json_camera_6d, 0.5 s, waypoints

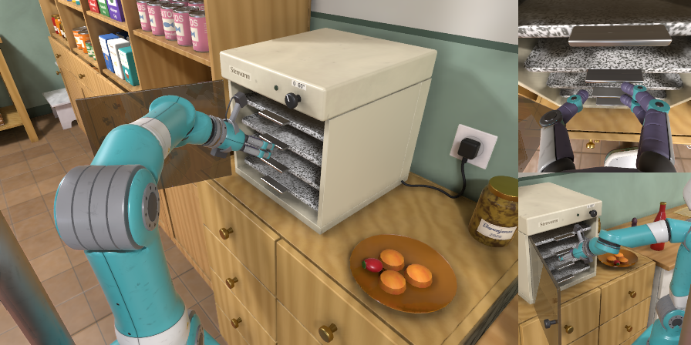R 0 -61 778, 65 12 75, 66 40 -64, 42, tips 0 -29 123, 10 28 123, -10 28 124. Camera 1400, -3 -83 -55
{"arm": {"position": [0.000, -0.061, 0.778], "rotation": [0.371, -0.911, -0.181, 0.660, 0.396, -0.639], "gripper": 0.042, "thumb": [0.000, -0.029, 0.123], "index": [0.010, 0.028, 0.123], "middle": [-0.010, 0.028, 0.124]}}

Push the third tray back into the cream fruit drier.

{"arm": {"position": [-0.014, -0.059, 0.765], "rotation": [0.379, -0.910, -0.166, 0.666, 0.393, -0.635], "gripper": 0.062, "thumb": [0.000, -0.041, 0.122], "index": [0.010, 0.043, 0.123], "middle": [-0.010, 0.040, 0.123]}}
